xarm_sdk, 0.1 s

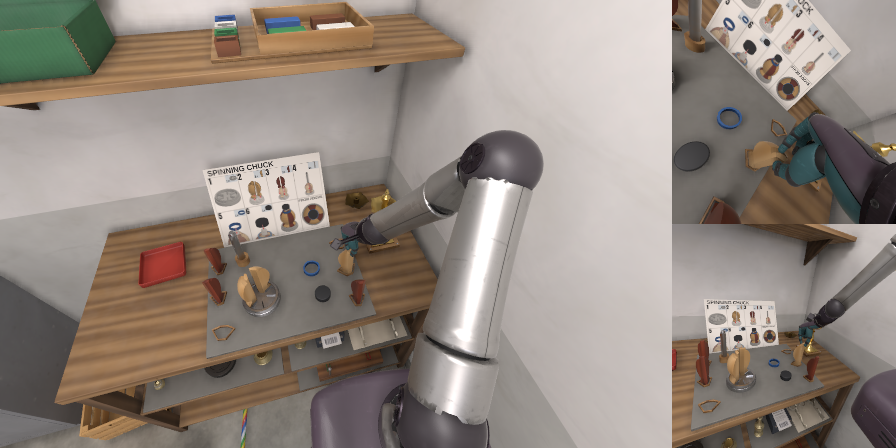R 562 37 156, -3 -2 -100, 95 31 -4, 5, tips 15 32 124, 16 60 126, 6 43 75, -10 40 66, -21 39 60. Camera 21 144 913, 65 -7 -75, -11 -99 0
arm.set_servo_cartesian([562.3, 37.5, 156.1, -177.9, 0.3, 108.4])
arm.set_gripper_position(47)
arm.move_thumb(14.9, 31.5, 124.4)
arm.move_index(15.8, 60.3, 125.8)
arm.move_middle(6.1, 43.5, 74.6)
arm.move_ring(-9.6, 40.4, 66.1)
arm.move_little(-21.4, 38.9, 59.9)

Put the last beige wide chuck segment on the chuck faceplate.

arm.set_servo_cartesian([561.9, 37.6, 153.3, -178.0, 0.2, 108.3])
arm.set_gripper_position(0)
arm.move_thumb(14.9, 35.5, 124.4)
arm.move_index(15.8, 54.3, 125.8)
arm.move_middle(6.0, 43.3, 75.0)
arm.move_ring(-9.5, 40.4, 66.1)
arm.move_little(-21.4, 38.9, 60.2)
